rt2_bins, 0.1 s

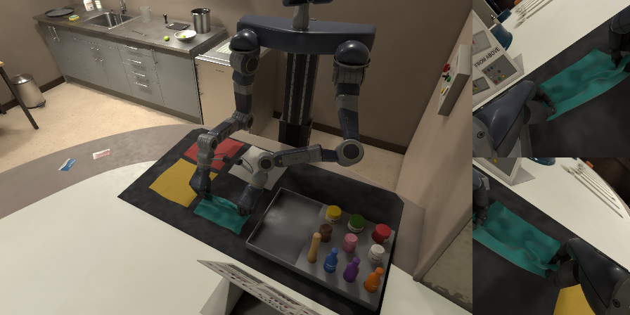R 489 -238 17, -4 12 -99, 99 -13 -5, 0, tips 14 40 123, 17 53 123, 7 45 63, -10 43 56, -22 42 51. L 506 -58 19, -8 -11 -99, -99 16 6, 0, tips 15 -50 123, 15 -65 125, 7 -46 63, -10 -43 56, -22 -42 51. Base. Camera 1193 233 989, -67 -31 -67, -38 92 -4

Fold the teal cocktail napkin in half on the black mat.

0 128 128 128 130 134 128 255 128 128 128 128 128 128 128 128 128 128 128 128 128 128 128 129 128 128 130 133 128 254 128 128 128 128 128 128 128 128 128 128 128 128 128 128 128 128 128 128
